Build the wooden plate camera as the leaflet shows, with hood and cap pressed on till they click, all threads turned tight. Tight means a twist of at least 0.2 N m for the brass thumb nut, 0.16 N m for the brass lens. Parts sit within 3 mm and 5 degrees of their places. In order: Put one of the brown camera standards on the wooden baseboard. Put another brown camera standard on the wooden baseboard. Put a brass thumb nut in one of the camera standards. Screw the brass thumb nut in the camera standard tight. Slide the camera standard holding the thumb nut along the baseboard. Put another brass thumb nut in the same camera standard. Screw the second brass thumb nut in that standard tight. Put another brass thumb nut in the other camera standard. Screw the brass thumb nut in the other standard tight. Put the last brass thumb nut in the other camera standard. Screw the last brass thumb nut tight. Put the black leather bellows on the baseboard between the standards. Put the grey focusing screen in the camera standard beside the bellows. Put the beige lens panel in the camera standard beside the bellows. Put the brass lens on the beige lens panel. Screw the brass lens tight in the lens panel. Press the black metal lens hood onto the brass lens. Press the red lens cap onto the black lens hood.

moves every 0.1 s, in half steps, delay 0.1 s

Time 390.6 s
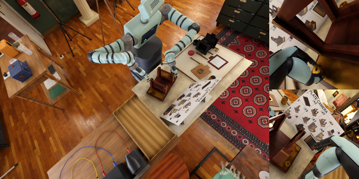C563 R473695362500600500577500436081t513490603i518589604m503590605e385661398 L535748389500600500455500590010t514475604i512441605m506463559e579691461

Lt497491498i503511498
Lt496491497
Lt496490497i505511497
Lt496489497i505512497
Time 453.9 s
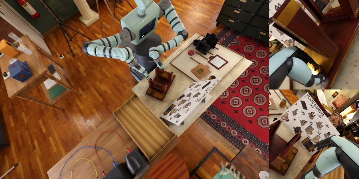C563 R474685362500600500577500436081t513490603i518589604m503590605e385642401 L509748404500600501437500577016t514480604i512438606m506463557e559701459

Lt500491499i501509499m500500501
Lt500488498i502513498
Lt498490498
Lt497491498
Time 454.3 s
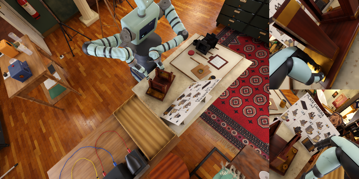C563 R474685362500600500577500436081t513490603i518589604m503590605e385642401 L509748404500600501436500577009t515475604i512442606m506463558e559701459

Lt497490498i503510498m500500501
Lt496490497i504511497
Lt496489497i505511497
Lt496488497i505512497
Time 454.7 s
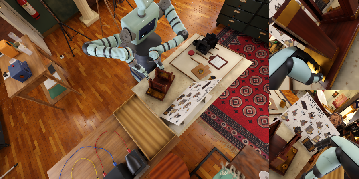C563 R474685362500600500577500436081t513490603i518589604m503590605e385642401 L509748404500600501436500577009t511474604i515443606m506463559e559701459

Lt497487498i504512497
Lt498486498i502512497
Li500512497
Lt496497500i502502500
